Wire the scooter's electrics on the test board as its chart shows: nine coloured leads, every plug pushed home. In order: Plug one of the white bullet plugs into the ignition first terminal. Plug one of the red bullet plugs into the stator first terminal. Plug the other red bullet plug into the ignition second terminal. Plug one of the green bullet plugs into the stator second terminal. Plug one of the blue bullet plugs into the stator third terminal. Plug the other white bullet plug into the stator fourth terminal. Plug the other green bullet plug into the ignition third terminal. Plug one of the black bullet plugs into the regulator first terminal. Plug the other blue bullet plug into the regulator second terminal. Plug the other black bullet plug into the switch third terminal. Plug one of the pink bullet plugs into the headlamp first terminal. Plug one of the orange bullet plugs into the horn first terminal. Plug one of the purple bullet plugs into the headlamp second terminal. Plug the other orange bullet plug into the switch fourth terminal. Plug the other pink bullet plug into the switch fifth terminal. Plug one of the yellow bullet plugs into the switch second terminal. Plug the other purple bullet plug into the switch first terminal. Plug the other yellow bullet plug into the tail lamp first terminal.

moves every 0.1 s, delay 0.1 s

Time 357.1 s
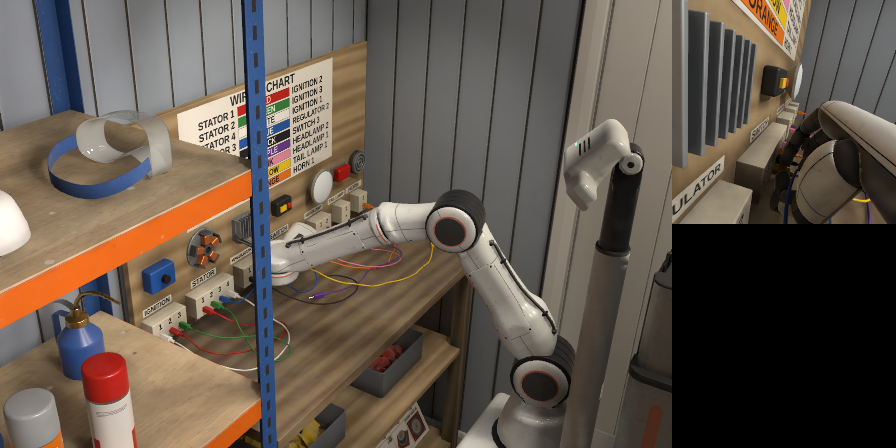C527 R475742680480578559553458574000t523551657i527579655m509561597r486557587l470558578e563666584

hold
R500501500i504480489m500501496r499501496l500501497
R498501502
R496501503
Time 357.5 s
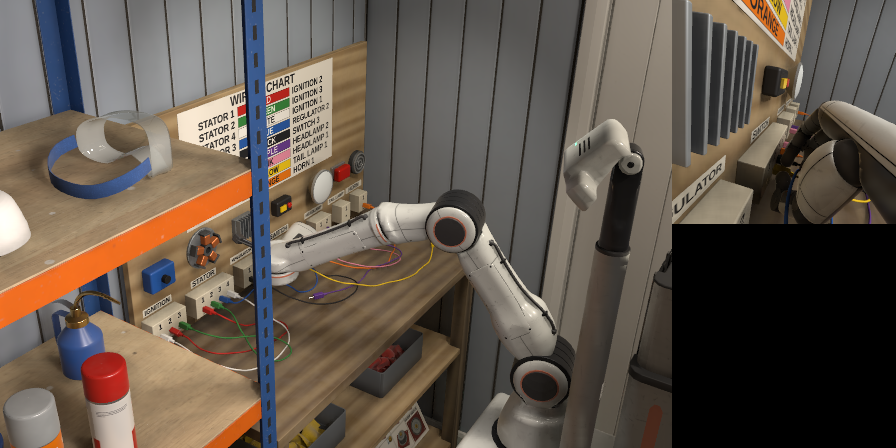C527 R475742680480578559553458574000t522551657i526579655m509562592r486558583l469559575e563666584

R494501504m500502498r500502498l500500499
hold
hold
hold
